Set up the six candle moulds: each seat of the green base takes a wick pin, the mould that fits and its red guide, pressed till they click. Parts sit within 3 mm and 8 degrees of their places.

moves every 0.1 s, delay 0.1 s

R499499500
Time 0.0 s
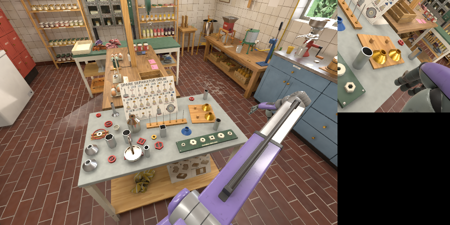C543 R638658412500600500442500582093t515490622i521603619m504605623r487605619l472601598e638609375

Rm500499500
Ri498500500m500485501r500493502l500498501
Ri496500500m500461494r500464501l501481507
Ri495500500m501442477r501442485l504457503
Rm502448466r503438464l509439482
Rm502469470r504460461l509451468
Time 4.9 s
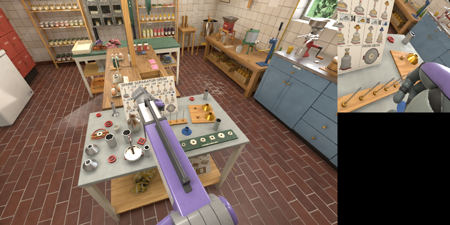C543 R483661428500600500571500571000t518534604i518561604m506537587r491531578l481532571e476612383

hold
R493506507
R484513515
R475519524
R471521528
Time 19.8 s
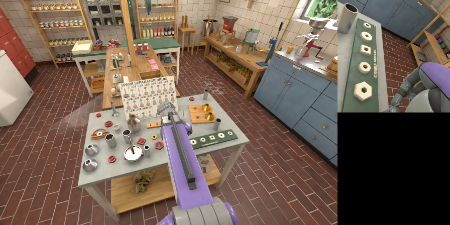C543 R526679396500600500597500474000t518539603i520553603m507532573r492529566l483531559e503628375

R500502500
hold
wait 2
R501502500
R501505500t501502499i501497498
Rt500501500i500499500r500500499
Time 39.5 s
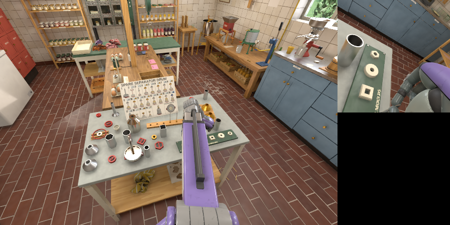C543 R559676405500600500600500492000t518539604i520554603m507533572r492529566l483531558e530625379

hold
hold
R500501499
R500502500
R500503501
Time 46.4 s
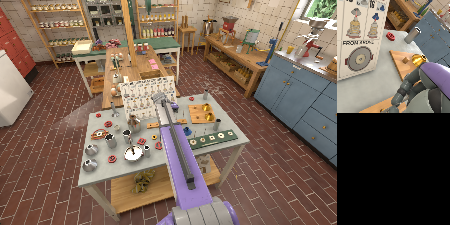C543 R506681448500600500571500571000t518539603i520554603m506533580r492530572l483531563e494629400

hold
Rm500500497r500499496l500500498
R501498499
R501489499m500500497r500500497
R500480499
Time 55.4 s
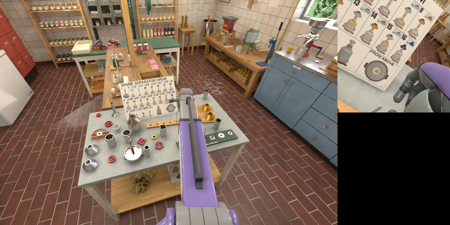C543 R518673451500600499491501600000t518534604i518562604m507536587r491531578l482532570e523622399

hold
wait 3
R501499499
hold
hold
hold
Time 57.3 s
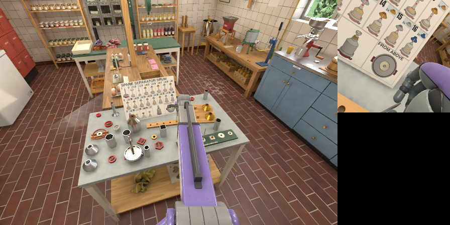C543 R518683451500600500491500600000t518535604i518562604m507536587r491531578l482532570e524631398

Ri501495499
Ri501495499
Ri500496499
Rt500501500i500496499
Rt500498499i500499499
Rt500500498i500498499m500499497r500499497l501500498
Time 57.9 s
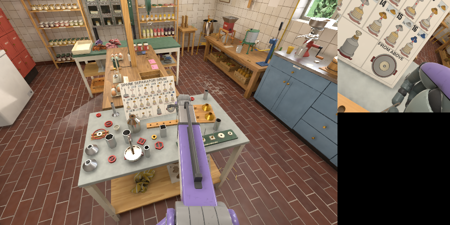C543 R518683451500600500491500600000t517539605i519555603m507536587r491531578l482532570e524631398

R500498500m500498496r500499496l501499496
R500494500t501503499i501497499m500498496r500499496
R500493499m500498496r500499496l501499496
Rm500499496r500499496l501500497
Rt500503499i500497498m500499496r500499496l501500497
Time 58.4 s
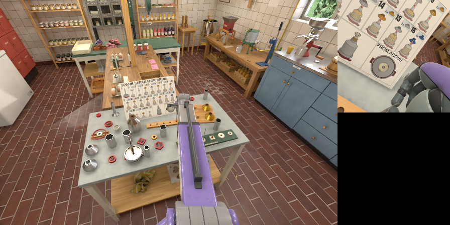C543 R518681451500600500491500600000t518538604i520554603m507534582r491530574l483531565e524629398

Rm500499497r500499496l501500498
Rm500500497r500499496l501500498
Ri500498499r500500497l501500499
R500502500m500501499l500500501
R500505500m500500501
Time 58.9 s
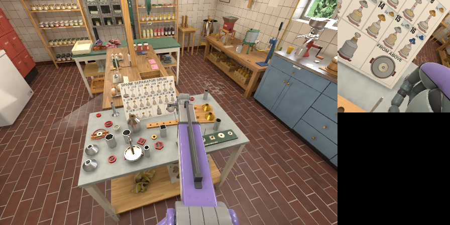C543 R518681451500600500491500600000t518540603i520552602m507533577r492529570l483531561e524630398

R500505499t500500499i500501500m500501503r500501501l500500502
Rt500496502i499506502m500502505r500501503l500500504
Rt500494502i499509502m499502506r500502507l500502508
Rm499503505r499501507
Rt500497500i499504501m500501503r500501503
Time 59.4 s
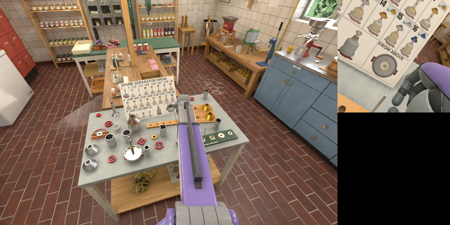C543 R518683451500600500491500600000t518536605i519559604m506535582r492531575l482531567e524631398

Rt500499499m500501503r500500501
hold
Rl500500501
Rm500500501
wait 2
R500485499
R497473499
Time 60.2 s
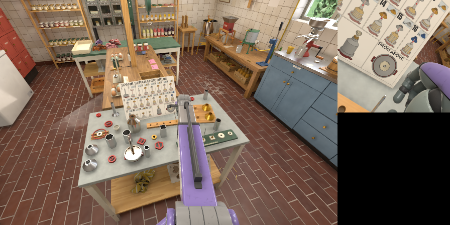C543 R518681451500600500491500600000t518534604i518561604m506536587r492531578l482532570e524629398

R490473496
R484482495
R487491496
hold
hold
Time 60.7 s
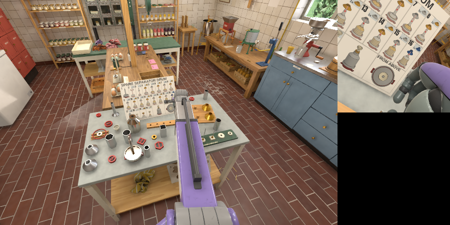C543 R513673449500600500491500600000t518534604i518561604m506536587r492531578l482532570e520623397

hold
R500507500
R499514500
R499518500
R500517499
R501515499
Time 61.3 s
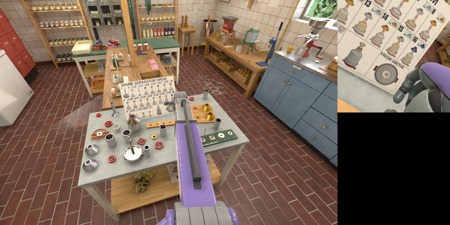C543 R512679449500600500491500600000t518534604i518561604m506536587r492531578l482532570e519628397

R501510500
R500505499
R500501499
hold
Rt500502500i500498500
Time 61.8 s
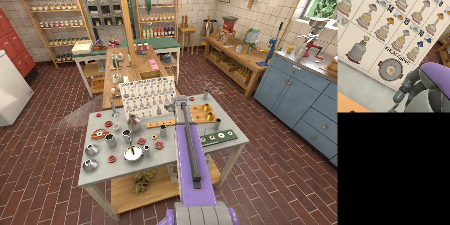C543 R513683449500600500491500600000t518534604i518561604m506536587r492531578l482532570e520631397

Rt500505500i501495499
hold
Ri501495499
Ri501495499
Rt500501500
Rt500499499i500499499r500500499
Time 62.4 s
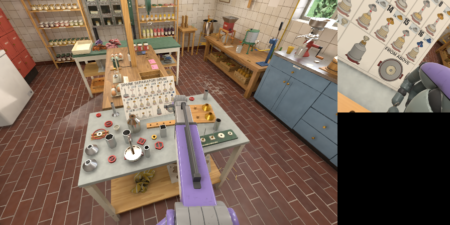C543 R513683449500600500491500600000t518539604i520555604m506536586r492531578l482532570e520631397

Rt500502497i500498497m500498496r500499496l501499497
Rl502499496
R502499500t501505498i501496498m500498496r500499496
R504499501t501503499m500498496r500499496l502499496
R506499501m500498496r500499496l501499496
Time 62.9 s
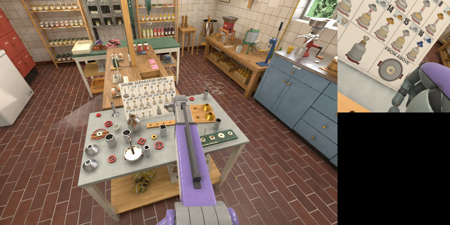C543 R513683450500600500491500600000t518539603i520554602m506534582r492530575l483531566e520631397

R507499501m500499496r500499496
R507499502t500504498m500499496r500499496l501500497
R507499502m500499496r500499496
R506499501
R505499501m500500497r500500496l500501499
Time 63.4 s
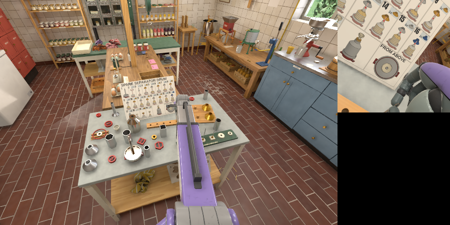C543 R516683451500600500491500600000t517539603i520554603m506532576r492529570l484530561e523631398

R503496500
R502493500
R501494499t501503498m500500498r500500497
hold
hold
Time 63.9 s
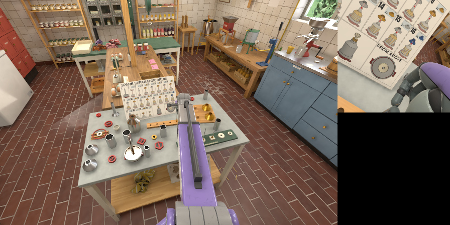C543 R518681451500600500491500600000t517539603i520554603m507532573r492529567l483531559e524629399

hold
R500489500
R500479500
R500475499
R500478499
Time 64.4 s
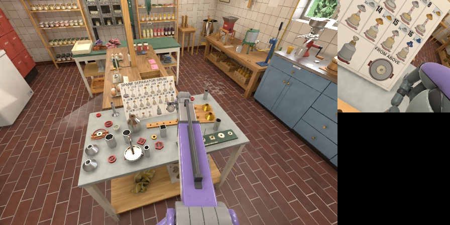C543 R517676451500600500491500600000t517539603i520554603m507532573r492529567l483531559e524624398

R500485500
hold
hold
hold
R502497497
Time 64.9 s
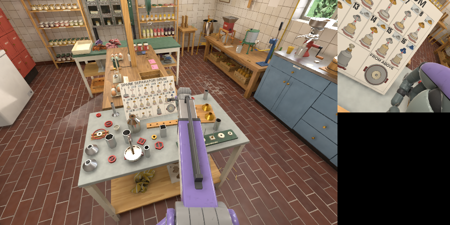C543 R517671451500600500491500600000t517539603i520554603m507532573r492529567l483531559e524621399

R505495495
R511491490500501500500
R518488484500503500500
R527487477500504500500t502503499l501500500
R534488473500505500500
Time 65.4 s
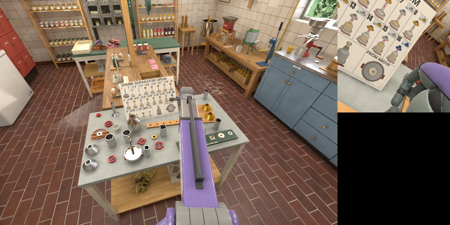C543 R523667446500600500494500600000t517539603i520554603m507532573r492529567l483531559e529617392

R540491470500506500500
R544493470500507500500
R547496470500507500500
R548498472499507500500
R550499474499507499500
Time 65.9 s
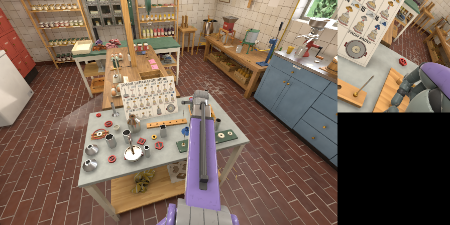C543 R545664431499600501505499600000t518539603i520554603m507532573r492529566l483531558e545615377

R551500477499507499500
R551501479500507499500
R551503481500507499500t501505498
R552505483499507499500
R551508486499506500500
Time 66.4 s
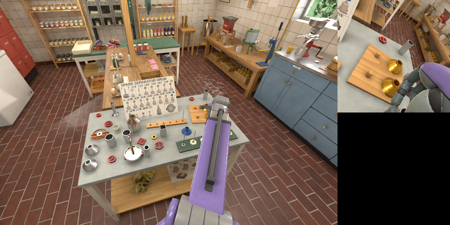C543 R571665420500600501517500599000t518539603i520554603m507532573r492529566l483531558e563616368

R547513489500506500500
R539517491500506499500
R528520494
R517520497
R508515499
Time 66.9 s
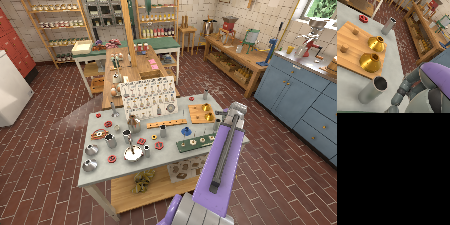C543 R591673416499600500525500597000t518539604i520554603m507532573r492529566l483531558e576623366

R503509499
R500504499
hold
hold
hold
